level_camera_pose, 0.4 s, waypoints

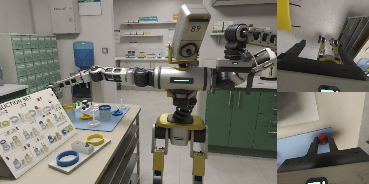R -534 483 1170, 0 100 0, -98 0 21, 31. L 344 188 723, 0 100 0, -98 0 22, 110. Base. Camera 520, 0 25 97, 100 1 0
R367621542500600500402500521031 L586547431500600500402500522110 B500500500

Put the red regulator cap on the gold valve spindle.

R371583542500600500401500513021
